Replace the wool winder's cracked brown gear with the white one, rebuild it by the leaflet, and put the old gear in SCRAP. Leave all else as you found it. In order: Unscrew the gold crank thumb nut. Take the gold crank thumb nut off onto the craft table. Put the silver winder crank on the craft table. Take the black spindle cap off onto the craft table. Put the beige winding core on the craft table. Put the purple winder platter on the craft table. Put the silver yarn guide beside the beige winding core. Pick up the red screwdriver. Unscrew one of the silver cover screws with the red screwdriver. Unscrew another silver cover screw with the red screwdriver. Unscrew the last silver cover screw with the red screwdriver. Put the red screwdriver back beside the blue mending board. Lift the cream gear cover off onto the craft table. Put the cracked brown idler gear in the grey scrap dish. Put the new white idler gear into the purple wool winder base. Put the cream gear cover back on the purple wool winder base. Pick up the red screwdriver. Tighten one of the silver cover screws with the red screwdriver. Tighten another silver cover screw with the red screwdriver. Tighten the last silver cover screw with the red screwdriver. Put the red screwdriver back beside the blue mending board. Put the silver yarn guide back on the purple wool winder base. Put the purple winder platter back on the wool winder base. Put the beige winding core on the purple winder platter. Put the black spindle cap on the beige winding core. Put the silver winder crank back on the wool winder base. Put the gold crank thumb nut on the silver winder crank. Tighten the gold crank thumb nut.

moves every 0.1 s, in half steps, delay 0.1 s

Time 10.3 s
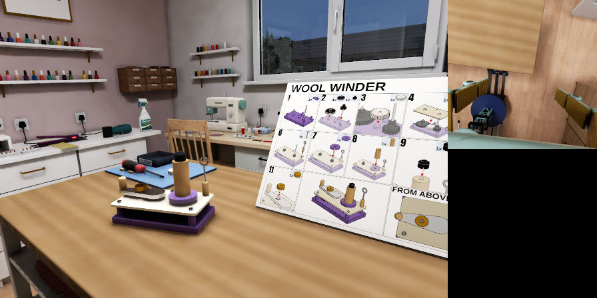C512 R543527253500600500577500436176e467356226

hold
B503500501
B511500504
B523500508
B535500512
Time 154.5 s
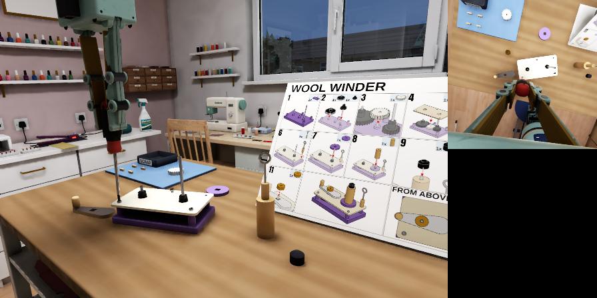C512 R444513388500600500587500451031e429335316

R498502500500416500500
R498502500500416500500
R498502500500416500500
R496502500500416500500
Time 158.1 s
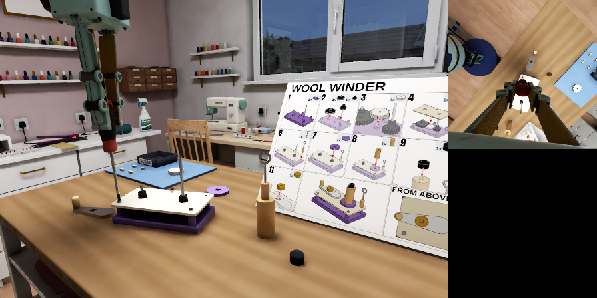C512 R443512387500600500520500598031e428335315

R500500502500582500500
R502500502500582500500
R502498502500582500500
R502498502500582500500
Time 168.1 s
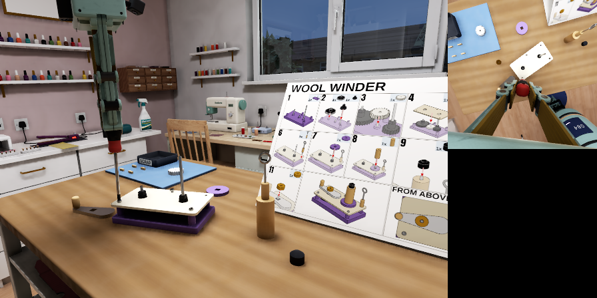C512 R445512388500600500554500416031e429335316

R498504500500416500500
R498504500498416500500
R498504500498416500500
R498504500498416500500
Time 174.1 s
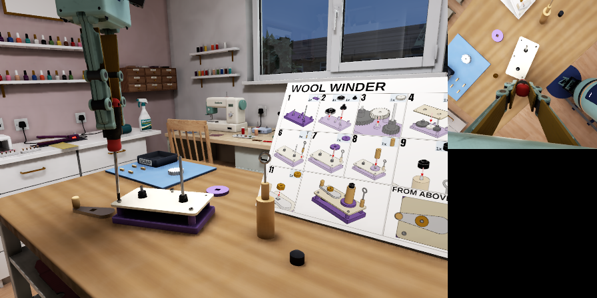C512 R445512387500600500488500401031e429335315

R500504498500542500500
R500506500500504500500
R500504500500460500500
R500502502500430500500
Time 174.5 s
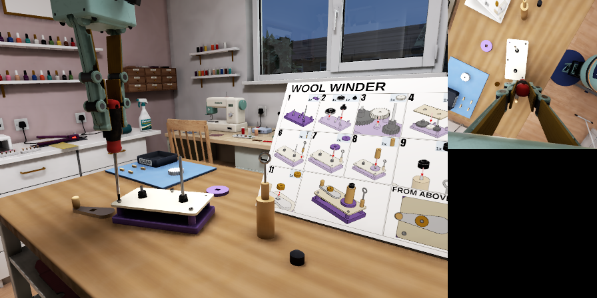C512 R445512387500600500468500405031e429335315

R500502502500418500500
R500502502500416500500
R500502502500416500500
R498502502500416498500
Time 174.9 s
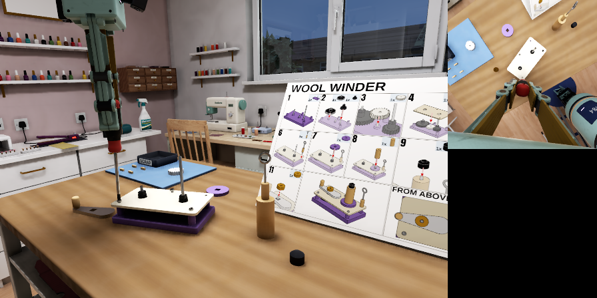C512 R445512387499600500526501404031e429335315

R498502502500416498500
R498502502500416500500
R500502502500418500500
R498502502500418500500
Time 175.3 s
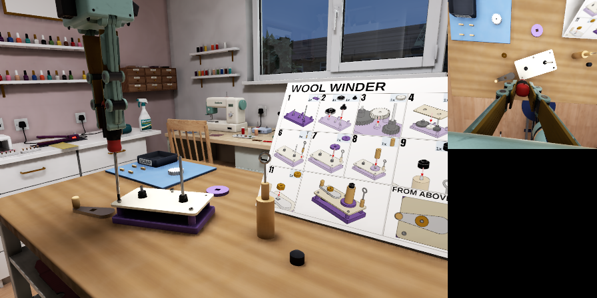C512 R445512388499600500577501436031e429335316

R498502500500416498500
R498502500500416498500
R498502500500416500500
R498502500500416500500
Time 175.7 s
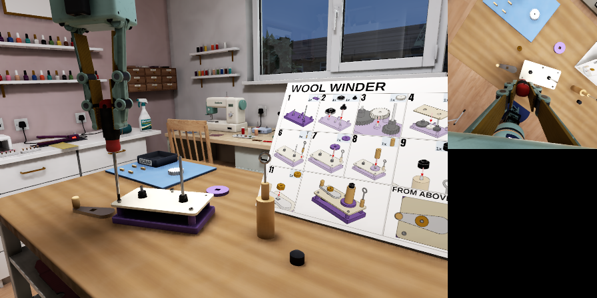C512 R444512388500600500600500492031e429335316

R498502500500416498500
R496502500500416498500
R498504500500418500500
R498502498500418500500
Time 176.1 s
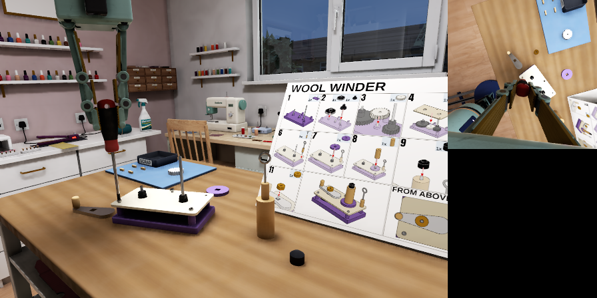C512 R443512388500600500586500551031e428335316

R498502498500416500500
R498502498500416500500
R500502498500416500500
R500502496500416500500
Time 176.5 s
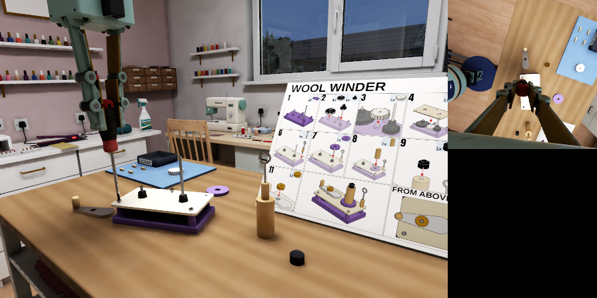C512 R443512387500600500541500591031e428335316

R500502496500418500500
R500502498500418498500
R500502498500418500500
R500502498500416500500
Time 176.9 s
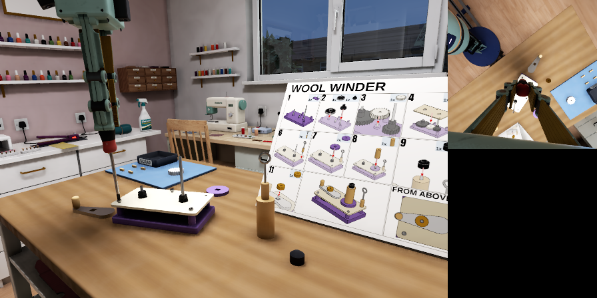C512 R443512387500600500481500598031e428335315

R500502498500418500500
R500502498500418500500
R502502498500418500500
R502502498500418500500
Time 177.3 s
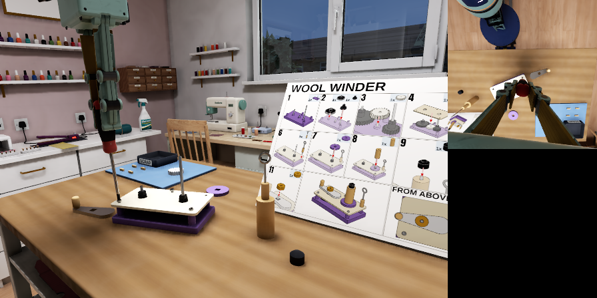C512 R443512386500600500428500569031e428335315

R502502498500434500500
R500502500500464500500
hold
R500502500
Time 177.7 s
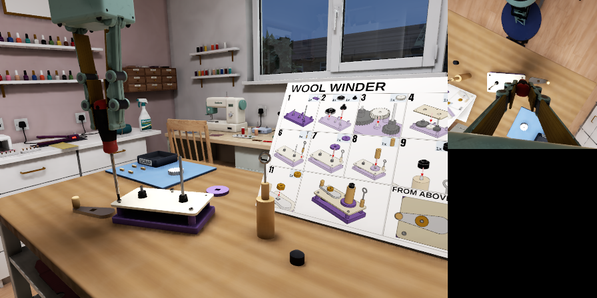C512 R444512386500600500407500537031e428335315

hold
hold
R500498500
R500496500500516500500
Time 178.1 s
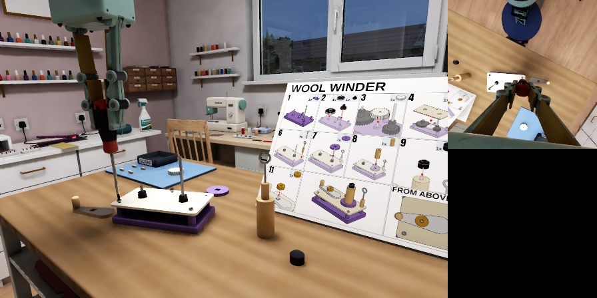C512 R444512386500600500407500537031e428335315

R498496500500548500500
R498498500500574500500
R498500502500582500500
R498500502500582500500
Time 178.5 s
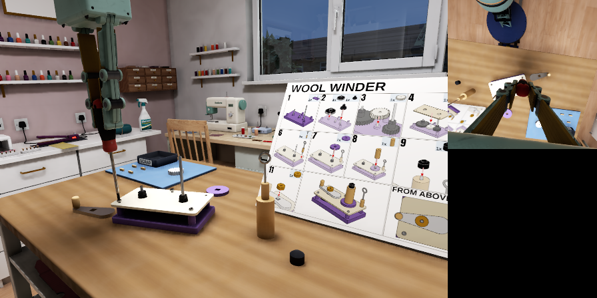C512 R443512386500600500428500569031e428335314

R498498502500582500500
R498498502498582500500
R498500502500582500500
R500502504500582500500
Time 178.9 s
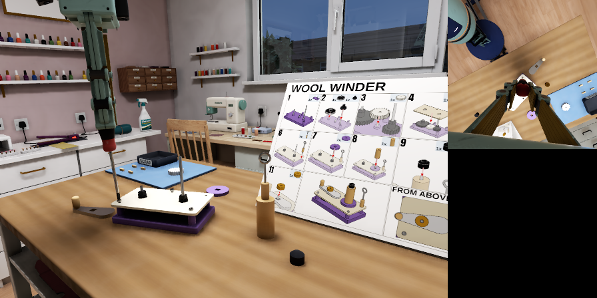C512 R443511387500600500481500598031e428335315

R500500502500582500500
R500498502500582500500
R500498502500582500500
R502500504500582500500
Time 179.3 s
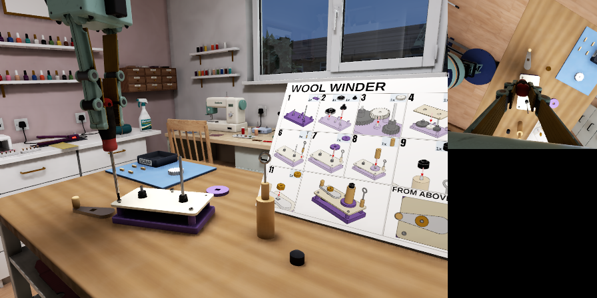C512 R443511387500600500541500591031e428335315

R502500504500582500500
R502500502500582500500
R502498500500582500500
R502500502500582500500
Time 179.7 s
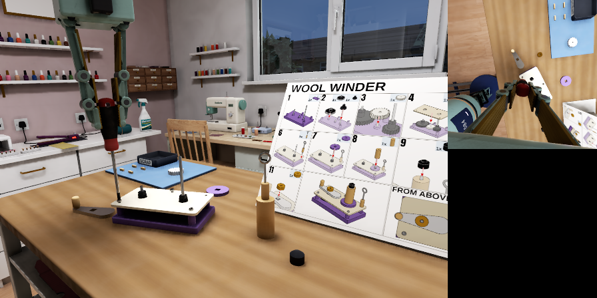C512 R444512388500600500586500552031e428335315

R502500502500582500500
R502500502500582500500
R502498500500582500500
R502498498500582500500
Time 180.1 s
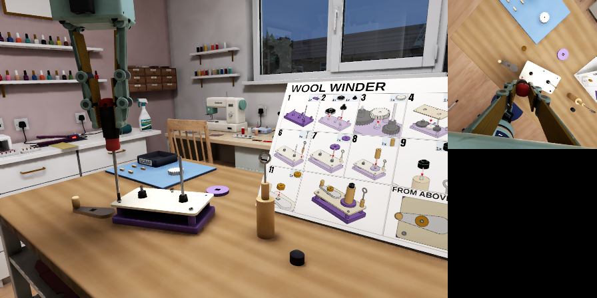C512 R444512388500600500600500493031e428335316

R502500498500582500500
R504500500500582500500
R504500500500582500500
R502500498500582500500
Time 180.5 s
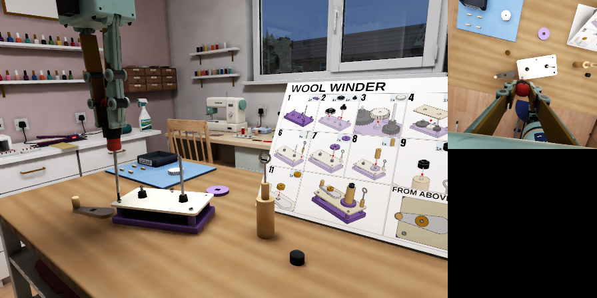C512 R445511388500600500578500437031e429335315

R500500498500582500500
R500498498500582500500
R502500498500582500500
R502500496500582500500
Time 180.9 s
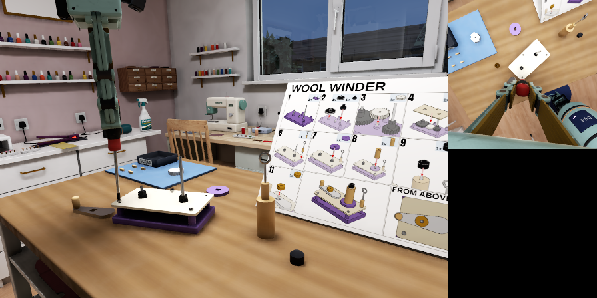C512 R445511387500600500527500404031e429335315

R500500498500582500500
R500498498500582500500
R500502498500560500500
R500506498500528500500
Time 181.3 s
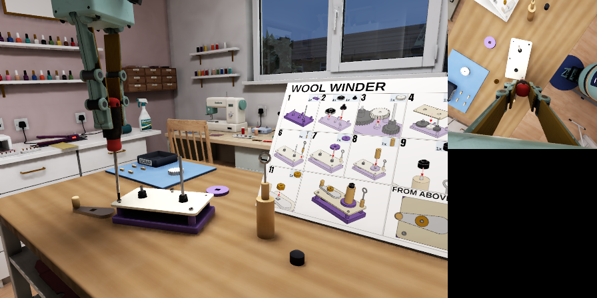C512 R445511387500600500469500405031e429335315

R500506500500486500500
R500504502500446500500
R500504502500424500500
R500504502498418500500
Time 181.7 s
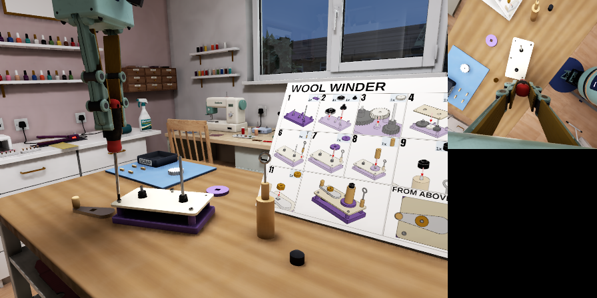C512 R445512387500600500487500401031e429335315

R500504502500416500500
R498504502500416500500
R498504502500416500500
R498504502498416500500
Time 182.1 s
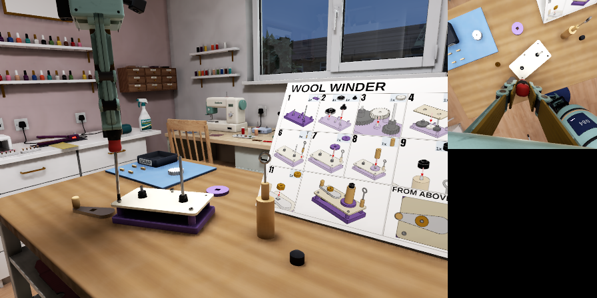C512 R445512388500600501546501411031e429335315

R498504502500416500500
R498504500500416500500
R498504500500416500500
R498504500498416500500
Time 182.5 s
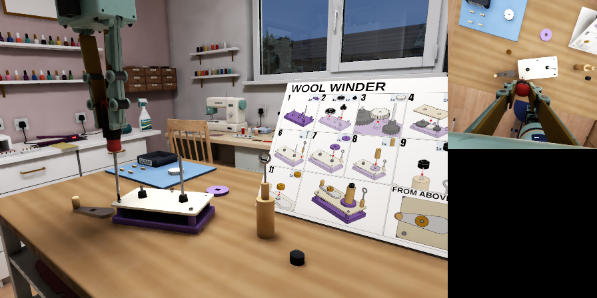C512 R444512388500600500589500454031e429335316

R498504500500416500500
R496504500500416498500
R498504500500416498500
R498504500500416500500
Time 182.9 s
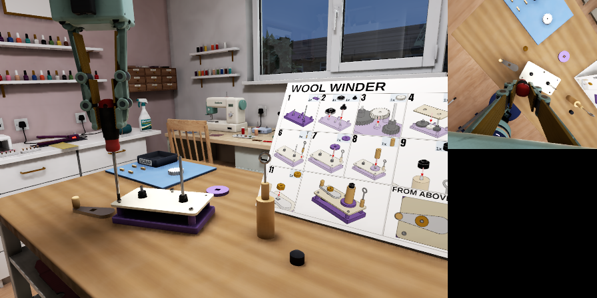C512 R444512388500600500599500513031e428335316

R498504498500416500500
R498504498500416500500
R498504498500416498500
R498504498500416500500
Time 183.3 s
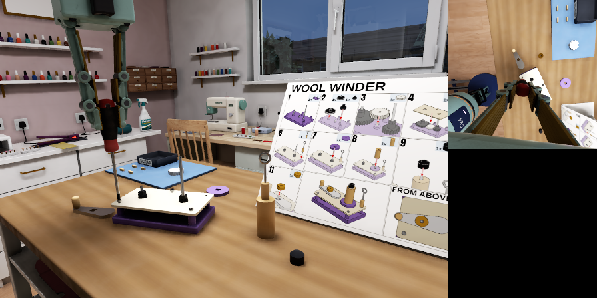C512 R443512388500600500574500568031e428335316

R498504498500416500500
R500504498500416498500
R500504498500416500500
R500504496500416500500
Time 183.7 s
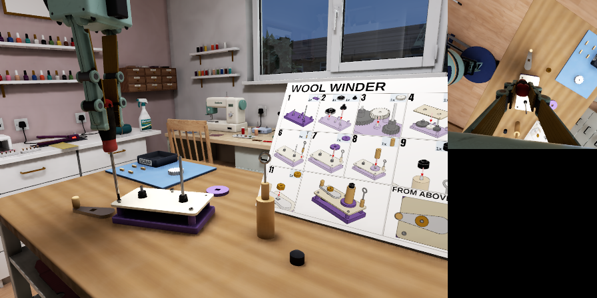C512 R443512387500600500522500598031e428335315

R500504498500414498500
R500502498500416498500
R502504498500416500500
R502504498500416500500
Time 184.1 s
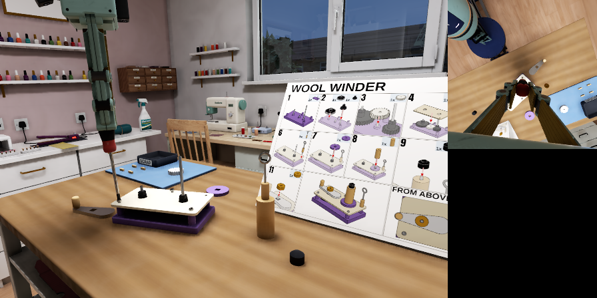C512 R443512387500600500461500592031e428335315

R502504498500416500500
R502504498500416498500
R502502498500418500500
R502502498500444500500
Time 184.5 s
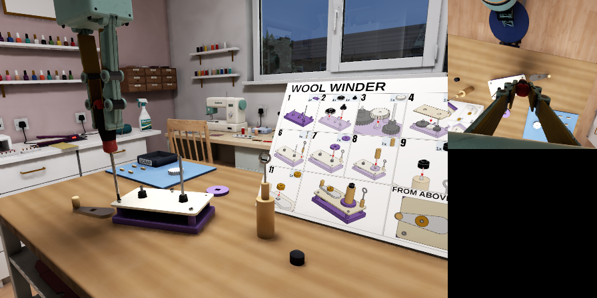C512 R444512386500600500415500553031e428335315

R500504500500476500500
hold
hold
R500500500
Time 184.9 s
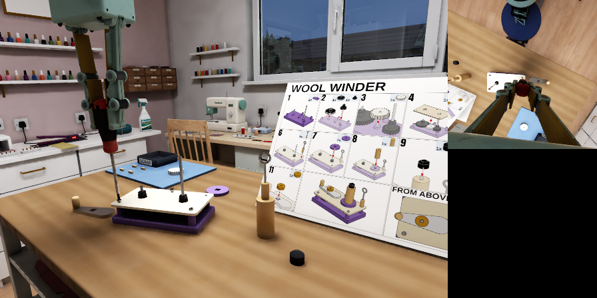C512 R444512386500600500407500537031e428335315

R500496500500506500500
R498496500500534500500
R498496500500564500500
R498500502500578500500
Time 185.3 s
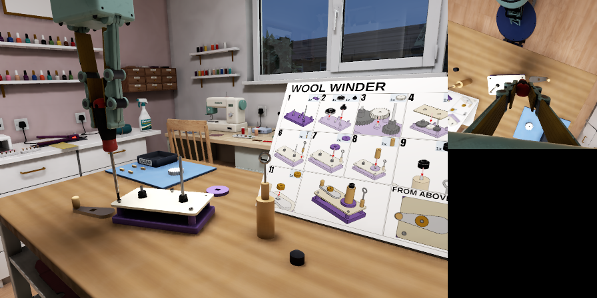C512 R444511386500600500415500552031e428335314

R498500502500580500500
R498500502500580500500
R498498502500582500500
R498500502500582500500
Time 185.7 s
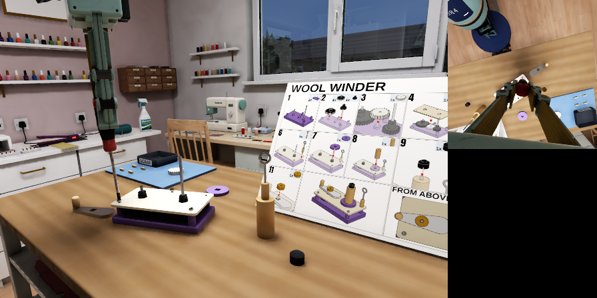C512 R443511387500600500459500591031e428335314

R500500502500580500500
R500500502500580500500
R500498502500582500500
R500500504500582500500
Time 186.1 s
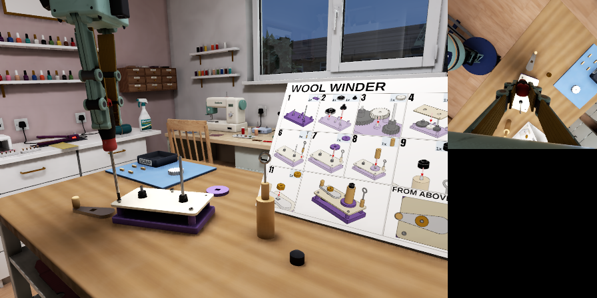C512 R443511387500600500518500598031e428335315

R500500504498580500500
R502500502500580500500
R502500502500582500500
R502500500500584500500
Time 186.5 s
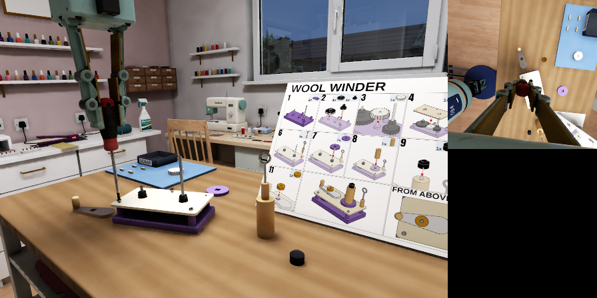C512 R443511388500600500571500571031e428335315

R502500502500584500500
R502498502498584500500
R502498500498584500500
R502500500500584500500
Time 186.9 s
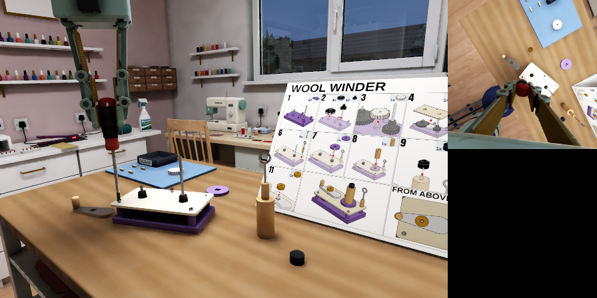C512 R444511388500600500599500516031e428335315

R502500500500584498500
R502502500500566500500
R502506500500534500500
R500506500500490500500
